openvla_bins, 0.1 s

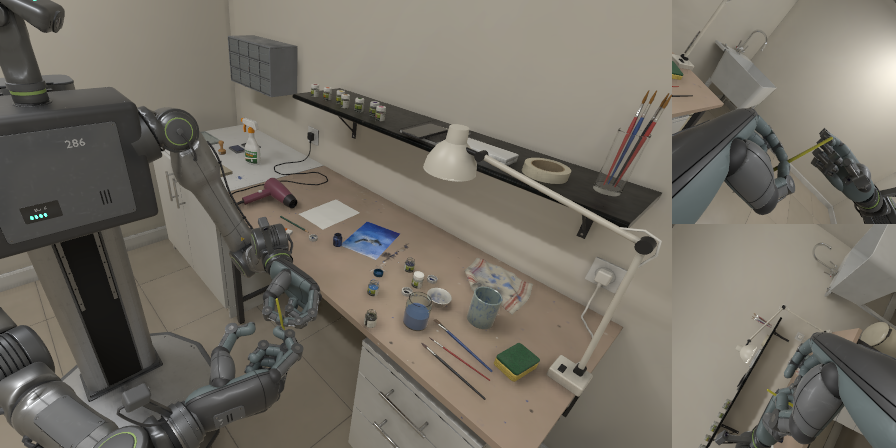R -111 161 608, 10 -61 79, 99 13 -3, 14, tips 20 34 128, 21 78 130, 7 52 88, -11 48 79, -25 46 71. L -98 189 697, -25 64 -72, -97 -19 16, 0, tips 21 -45 128, 22 -62 130, 8 -53 75, -12 -51 67, -27 -50 61. Camera 795, 6 -85 -53

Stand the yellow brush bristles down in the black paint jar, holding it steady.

128 131 131 131 129 126 30 128 128 128 128 128 128 128 128 128 128 128 128 128 128 128 126 130 123 125 125 129 0 128 128 128 128 128 128 128 128 128 128 128 128 128 128 128
